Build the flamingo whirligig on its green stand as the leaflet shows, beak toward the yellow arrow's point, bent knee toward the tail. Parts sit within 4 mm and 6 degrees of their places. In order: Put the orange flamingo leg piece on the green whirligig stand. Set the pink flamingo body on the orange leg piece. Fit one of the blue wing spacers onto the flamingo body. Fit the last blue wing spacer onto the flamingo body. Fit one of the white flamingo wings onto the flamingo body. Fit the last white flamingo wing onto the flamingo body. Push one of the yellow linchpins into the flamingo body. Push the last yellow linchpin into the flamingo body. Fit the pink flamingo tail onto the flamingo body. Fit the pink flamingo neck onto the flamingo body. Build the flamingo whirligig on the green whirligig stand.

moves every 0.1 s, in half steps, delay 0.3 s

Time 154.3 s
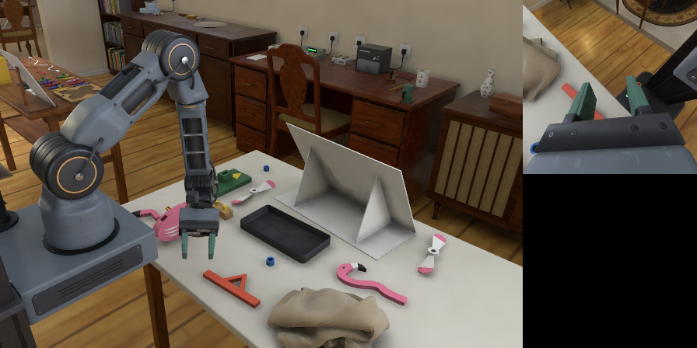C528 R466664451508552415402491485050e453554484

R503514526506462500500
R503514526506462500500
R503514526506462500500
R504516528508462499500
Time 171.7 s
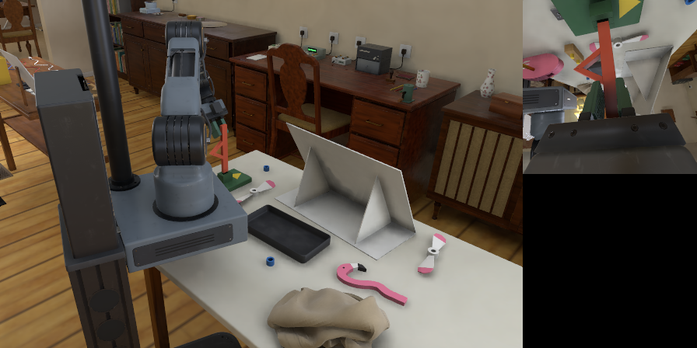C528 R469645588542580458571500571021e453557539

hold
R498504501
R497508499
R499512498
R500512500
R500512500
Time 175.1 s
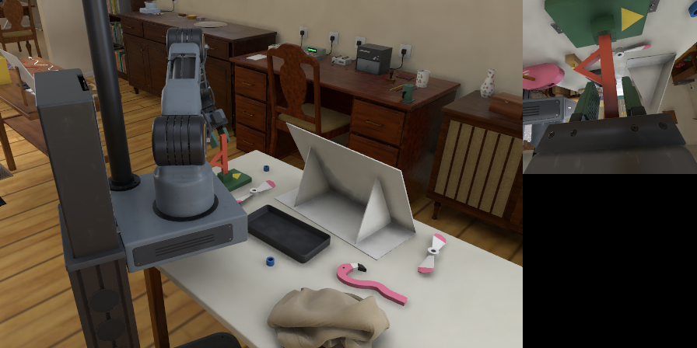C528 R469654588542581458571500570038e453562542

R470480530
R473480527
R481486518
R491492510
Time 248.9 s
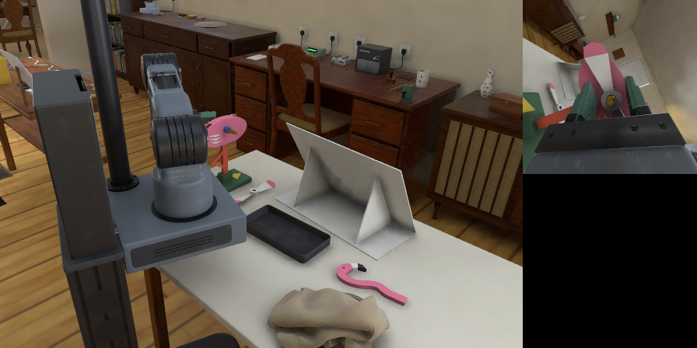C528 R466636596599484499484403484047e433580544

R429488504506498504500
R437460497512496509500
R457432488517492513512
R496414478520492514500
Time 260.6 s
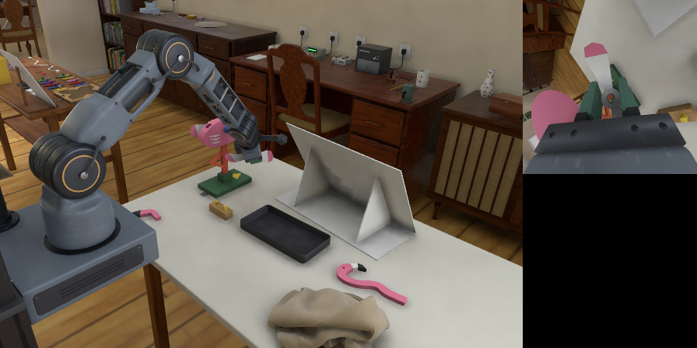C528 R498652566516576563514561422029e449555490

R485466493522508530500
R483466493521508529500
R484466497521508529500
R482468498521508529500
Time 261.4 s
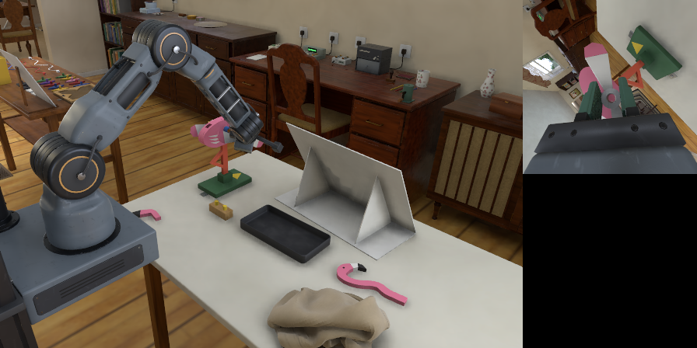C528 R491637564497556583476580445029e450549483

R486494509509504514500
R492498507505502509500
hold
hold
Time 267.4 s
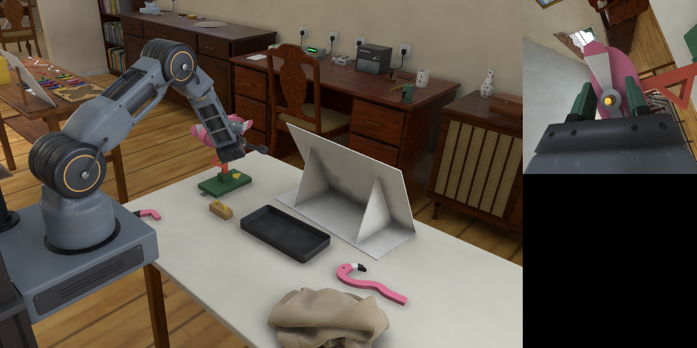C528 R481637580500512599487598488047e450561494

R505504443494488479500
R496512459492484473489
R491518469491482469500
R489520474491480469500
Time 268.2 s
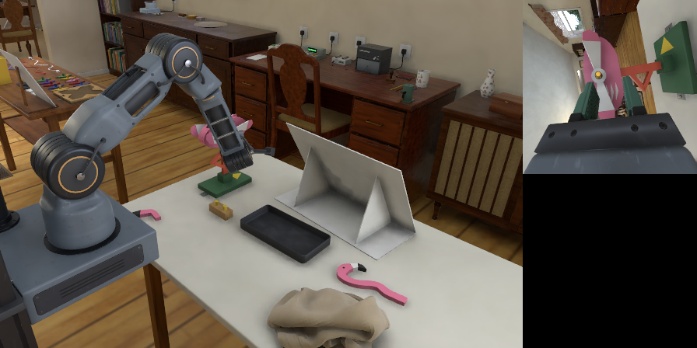C528 R482640562491521597516597481036e455556485

R489524476493482469500
R492524477493482469500
R492526477491480469500
R492524477491480469500
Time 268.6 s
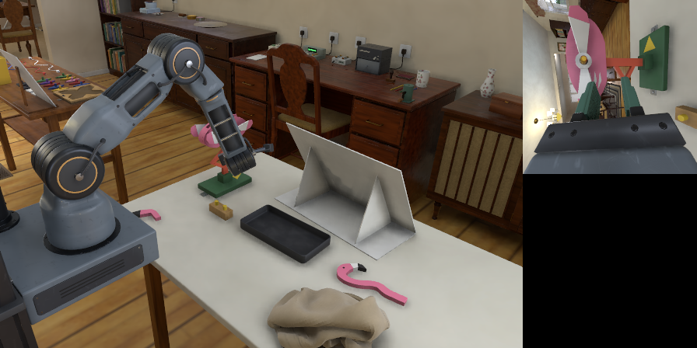C528 R480645557483531594540589478036e456556484

R491524476491480469500
R493524475491480469500
R493524475491480469500
R493522475491480469500
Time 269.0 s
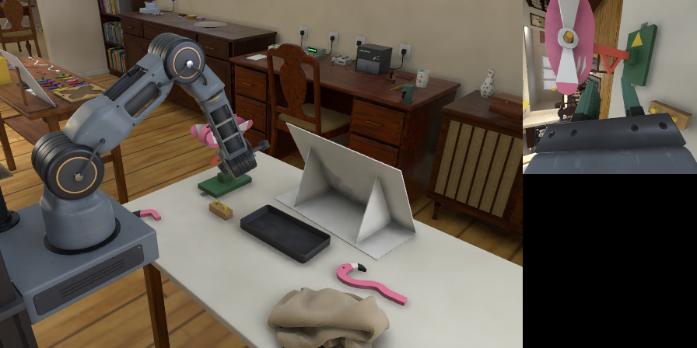C528 R478650553479540589562576480036e457556483

R496522476491478469500
R496522476490478472500
R497522475490480472500
R497520474490480472500
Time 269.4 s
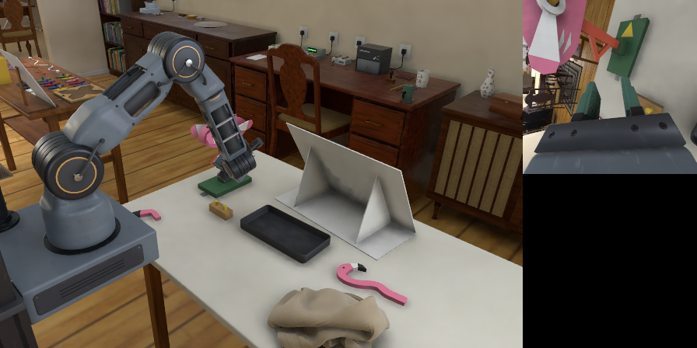C528 R477655547477551583580558486036e457555482

R499520473489478470500
R499522475489478470500
R499522475490478472500
R499520475490478472500
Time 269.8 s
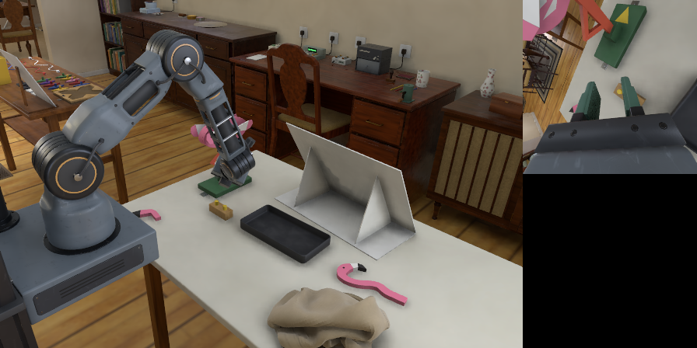C528 R476659542477562575592540496036e456554481

R502518476490478472500
R503518478490480472500
R503518480491482476500
R503514484491484482500
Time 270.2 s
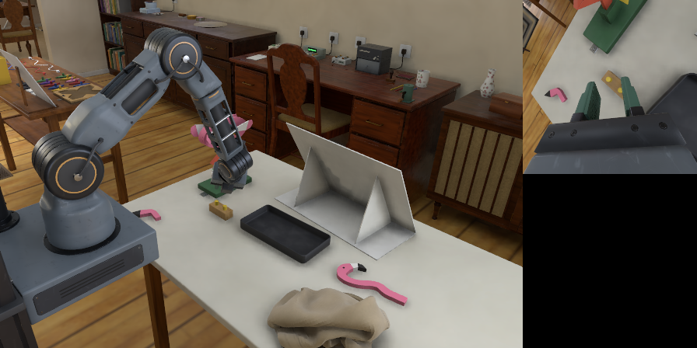C528 R476664537480572566598519509036e455552480

R502510489493490488500
R501504496497494492500
R499502498
hold
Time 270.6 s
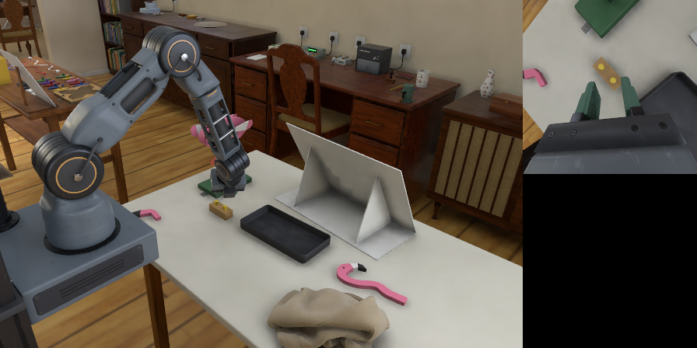C528 R476667533485580559598503521036e455552480

hold
hold
hold
R499508509
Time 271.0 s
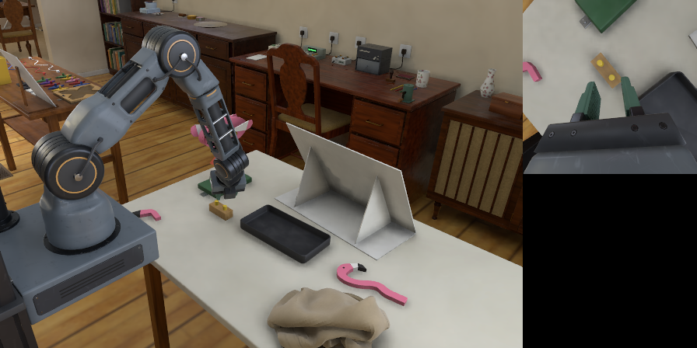C528 R476668532486581557597500524036e455552481

R497520520
R495534532
R491542535
R493546528
R497542516
R498528507
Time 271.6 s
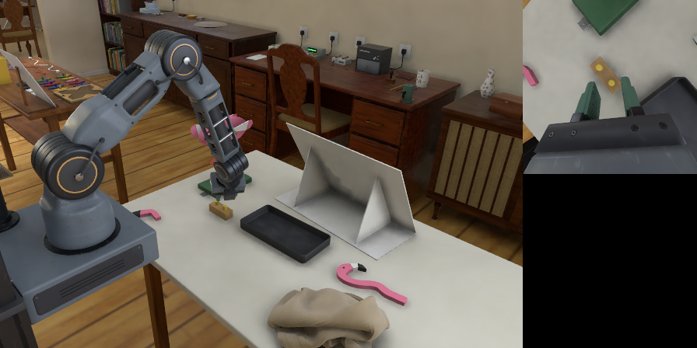C528 R476672536486581557597500524036e455555484

R499514503
hold
hold
hold
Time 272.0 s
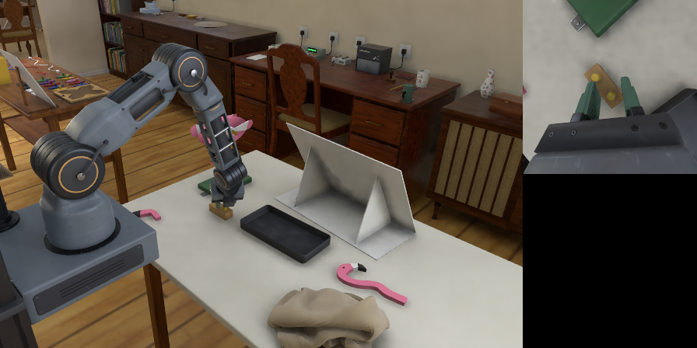C528 R475680540486581557597500524036e457563489

R500500500500500500465
hold
hold
hold
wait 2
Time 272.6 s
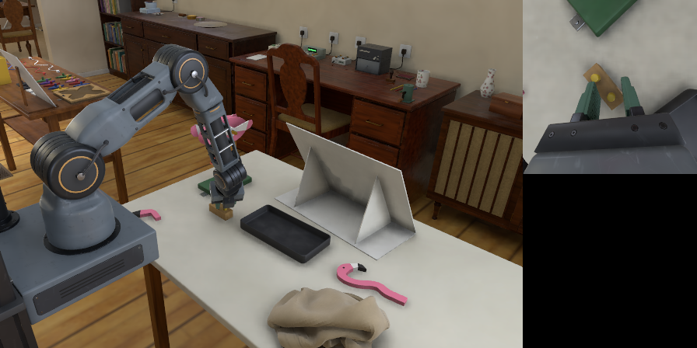C528 R475681540486581557597500524036e457563489

hold
hold
R500494500
R500482500
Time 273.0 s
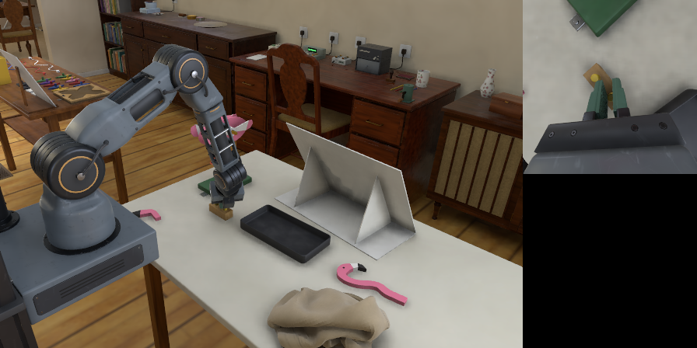C528 R475681540486581557597500524012e457563489

R500468500
R500458500
R500458500
R500470500
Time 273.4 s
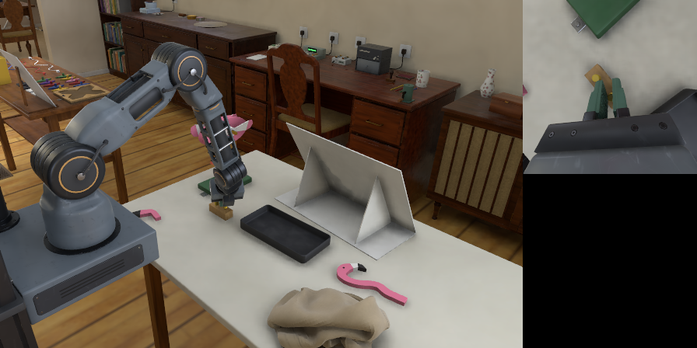C528 R475679540486581557597500524012e457562488

R500486500
hold
hold
hold
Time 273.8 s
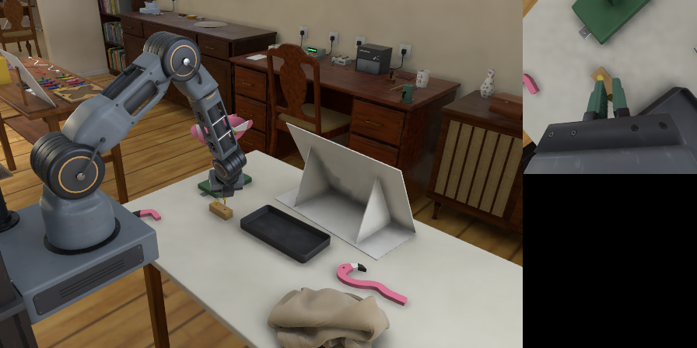C528 R475671540486581557597500523012e454556486

R503486509500498500500
R507468521502496499500
R512448532504492499500
R515434541504490499500
R518420549504488501500
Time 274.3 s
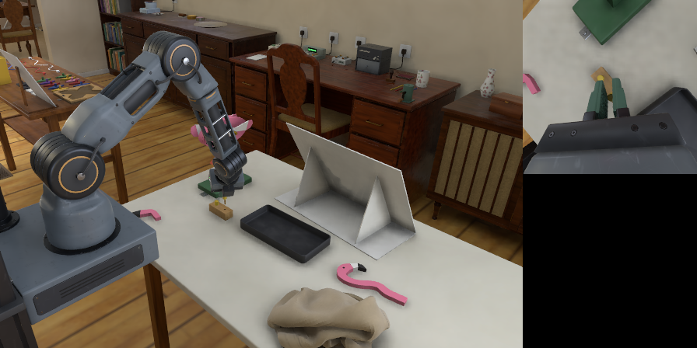C528 R475670541486581557597500524012e453555486

R519414553503486501500
R519412553502486499500
R519412553502488499500
R518410551500488500500
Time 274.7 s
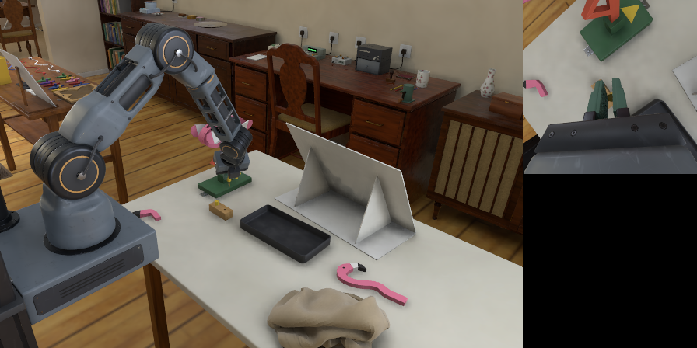C528 R478657549482579558595499531012e450550484

R518410549500488500500
R513414553497488499500
R508420557497488499500
R500442559497490499500
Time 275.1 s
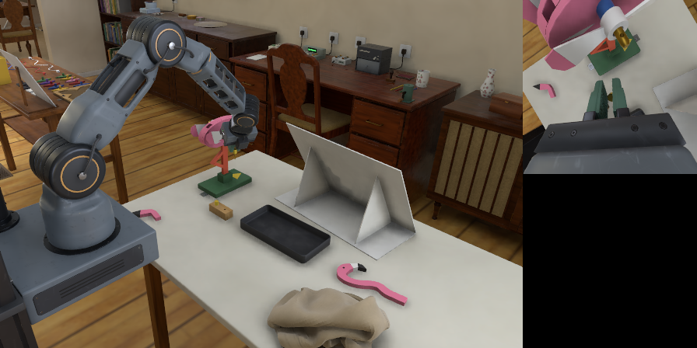C528 R482638559477579557592499540012e446547484

R493466558499492498500
R492486543500494500500
R494494525
hold
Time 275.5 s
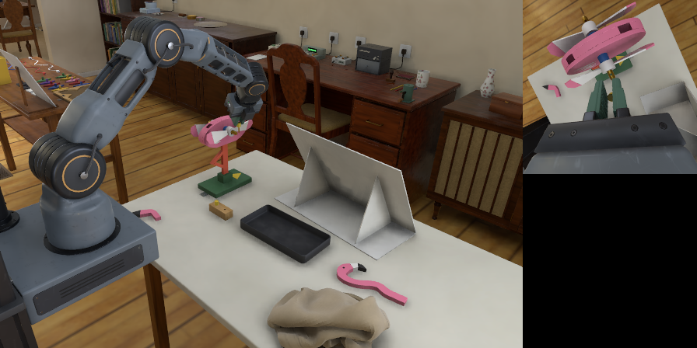C528 R483622571473580553588499547012e445548487

R499500503
hold
R500500500
hold
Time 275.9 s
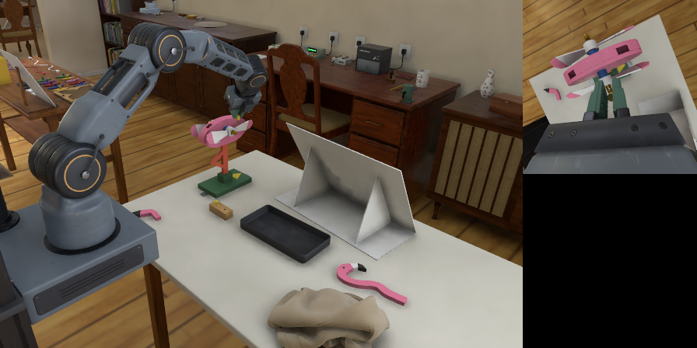C528 R482620577471581552587499550012e445551490

hold
R500500500
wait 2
R492510501
R484520504
R482520504499500503500
R488512502
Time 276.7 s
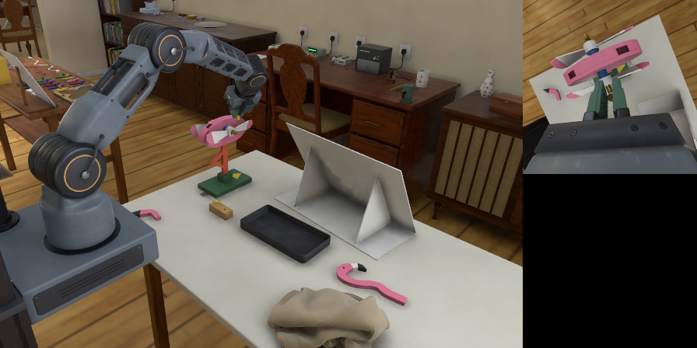C528 R482620577471580552587499549012e445551490

hold
R500502500
hold
hold
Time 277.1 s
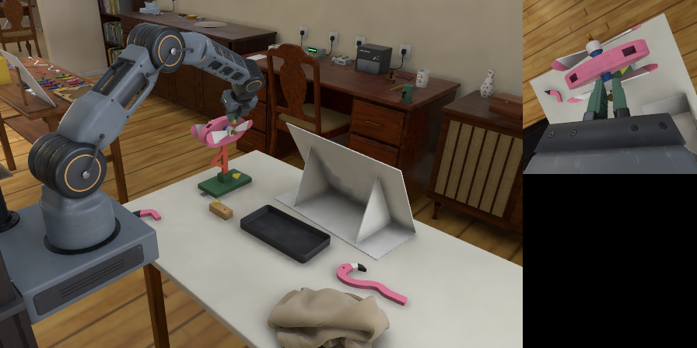C528 R479624578470580552587500549012e445552491

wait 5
R500504500
R500508500
R500512500
R500512500502500499500
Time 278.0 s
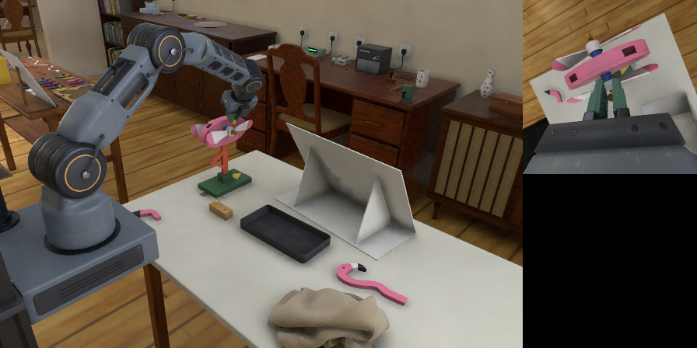C528 R479624578470580552587500550012e445552491

R500512500
R500510500
R500510500
R500512500
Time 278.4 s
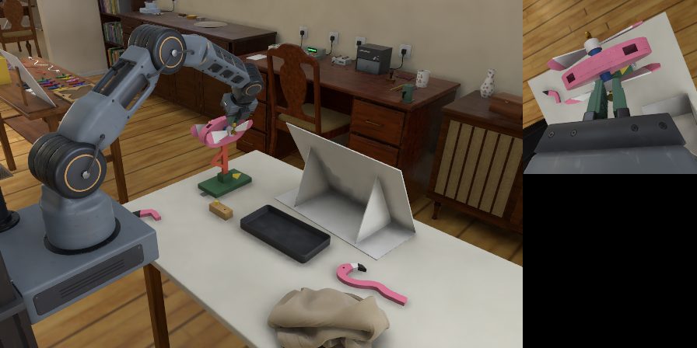C528 R479626578471580552587500550012e445553491

R499512498
R499512498
R500512500
R500512500
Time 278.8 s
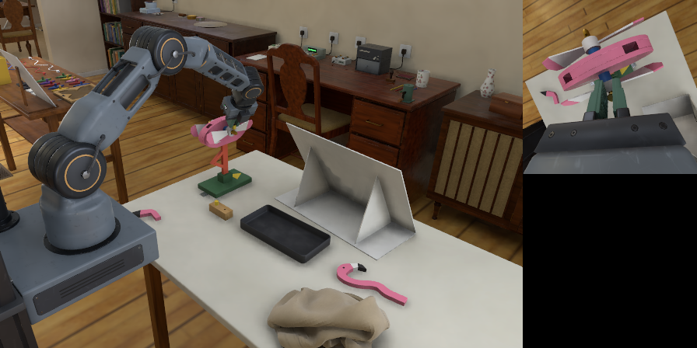C528 R479629578471580552587499550012e446553492

R500512500
R500500500
hold
hold
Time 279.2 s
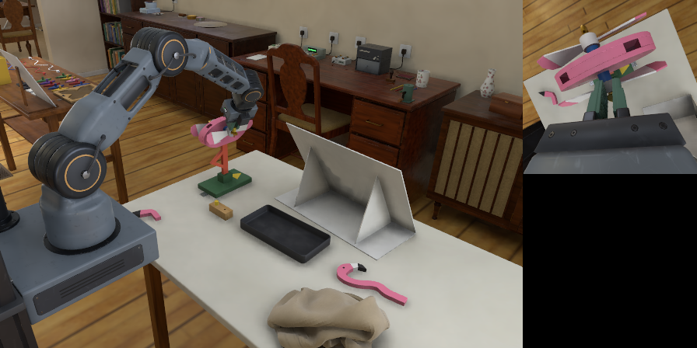C528 R479631578471580552587499550012e446554492

hold
hold
R500500500
hold
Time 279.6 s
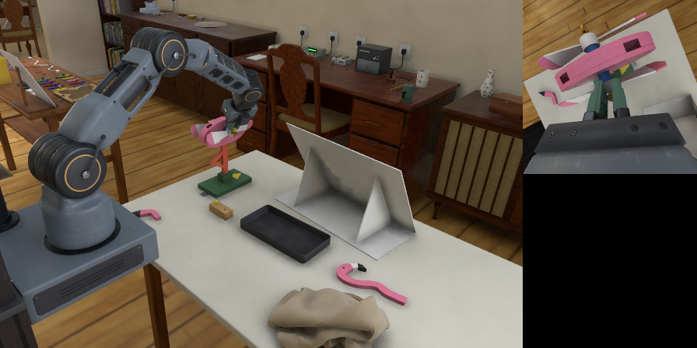C528 R479631578471580552587500550012e446554492

R500500500501500497500
R500498500504500494500
R500498500506500494500
R500498500507500495511
R500500500503500497500
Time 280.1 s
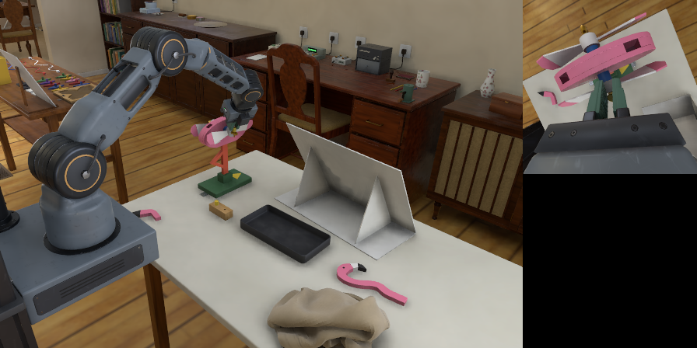C528 R479631578472580553587498550012e446554492

hold
hold
hold
hold
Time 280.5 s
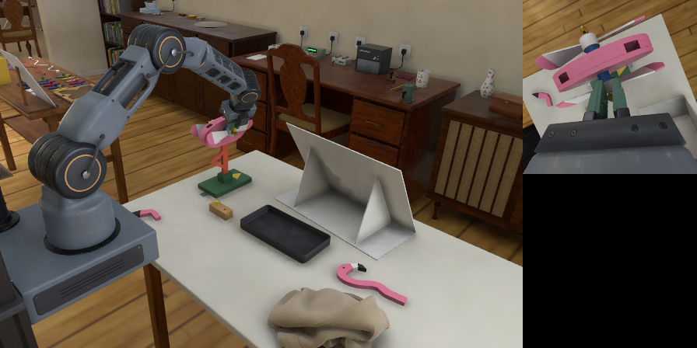C528 R479630578474579555587493549012e445552491

hold
hold
R506492487
R515486471
R522484449501502502500
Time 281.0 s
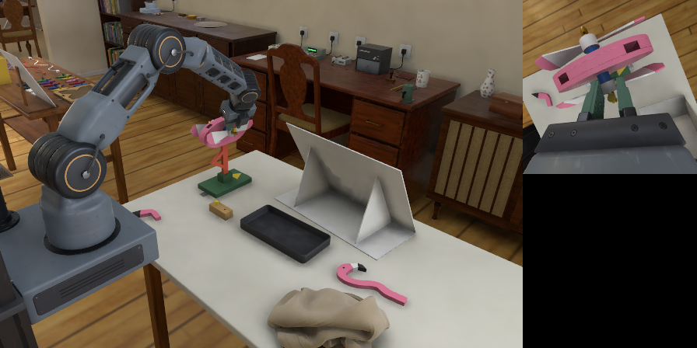C528 R479630578474579555587494549023e445552491

R521494435503504501500
R508524429503510501500
R493556432501514502512
R479576442499514504500
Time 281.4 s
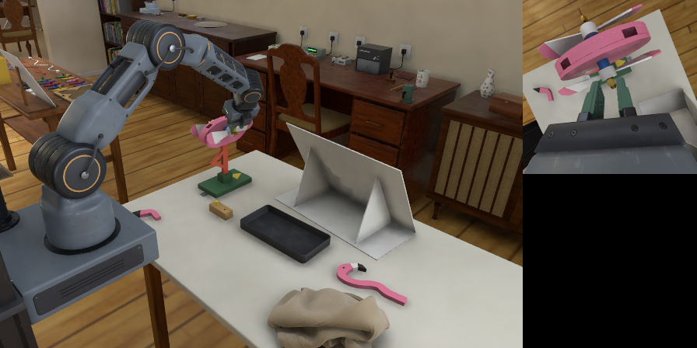C528 R482628570475579556587494548023e445550488

R475580449499514503500
R471582449497514503500
R468580448496514501500
R468580448494514502500
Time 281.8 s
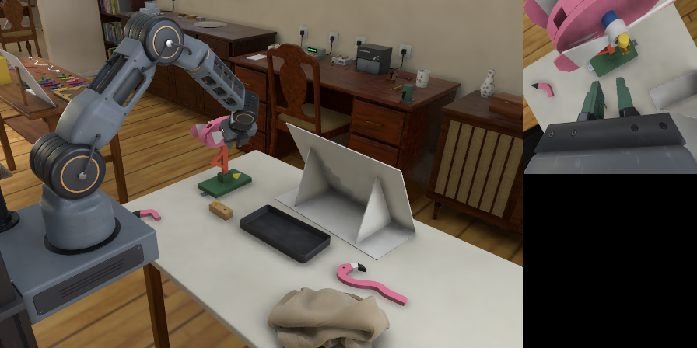C528 R480640557478578559591495540023e446546483

R468578448492514503500
R472566453493514505500
R475554460494512502500
R484534474496506501500
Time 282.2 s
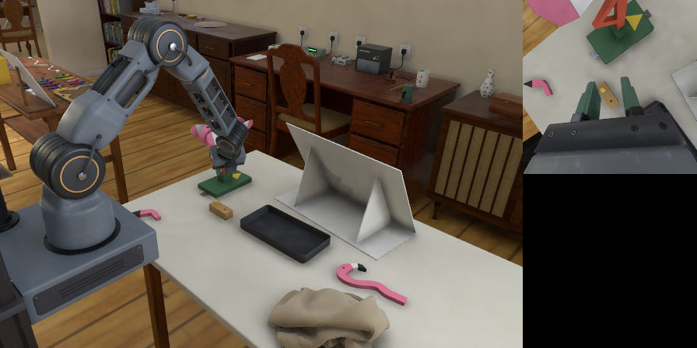C528 R474657547483579559595497530035e448547483

R491520486
R498508494498502501500
hold
R498500501500500500500
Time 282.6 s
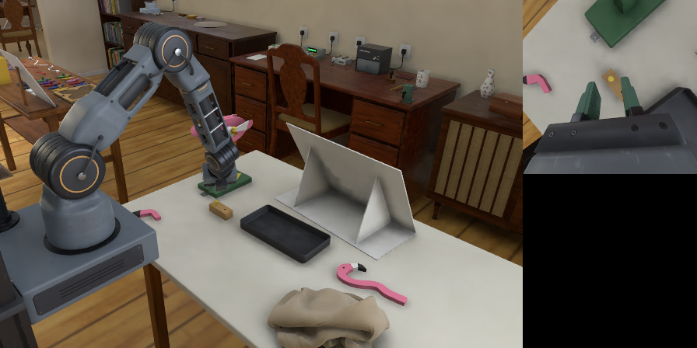C528 R470667540486581557597500524035e450550485

hold
hold
hold
R499508509
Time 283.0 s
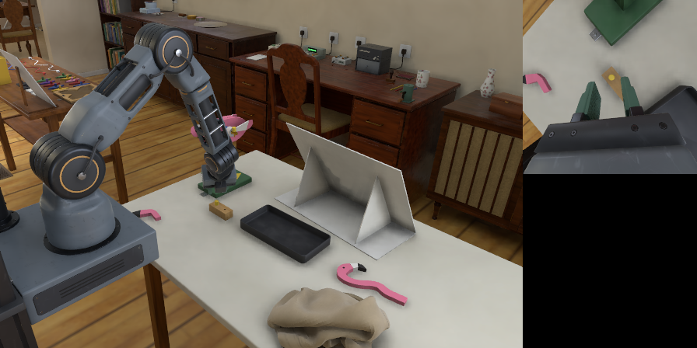C528 R469668539486581557597500523035e450551485

R497520520
R492534531
R489544534
R491548527
R495544515
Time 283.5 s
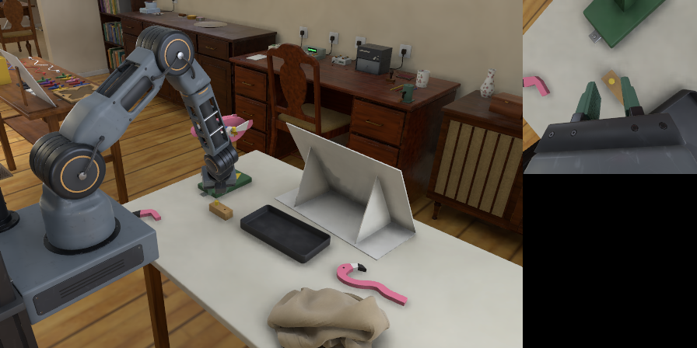C528 R469670542486581557597500523035e450553487

R498528505
R501514502
hold
R500502500
